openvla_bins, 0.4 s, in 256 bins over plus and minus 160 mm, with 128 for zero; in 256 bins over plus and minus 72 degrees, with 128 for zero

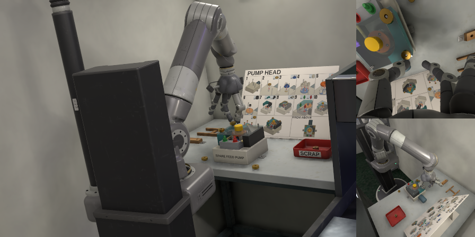R 221 -6 1838, 16 96 24, -45 -14 88, 29, tips 0 -26 175, 30 123 159, 0 27 178, -30 122 159. Camera 597, -16 -96 -24

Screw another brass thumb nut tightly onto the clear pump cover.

121 135 110 128 128 128 57 128 126 129 128 128 128 128 128 128 128 128 128
